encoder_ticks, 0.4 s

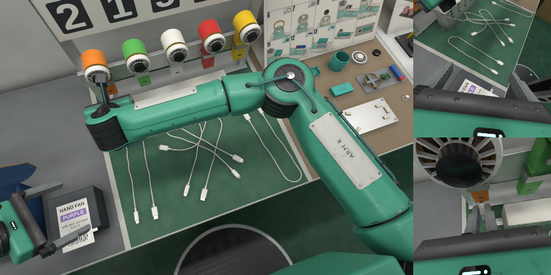R joints 94 -8 -98 78 -135 81 92, 680 190 133, 77 0 -64, 1 -100 0, 11. L joints 95 98 -90 130 -53 57 -48, 414 325 181, 26 -72 -65, -94 -34 1, 110. Torso joints 537. Base. Camera 253 84 766, 34 -15 -93, -34 -94 3
3113,1961,932,2930,508,2965,3098,11,3129,3166,1019,3524,1446,2692,1501,110,537,0,0,2048

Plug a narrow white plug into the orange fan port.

3110,1960,932,2910,508,2948,3081,0,3129,3165,1019,3524,1446,2692,1501,110,537,0,0,2048
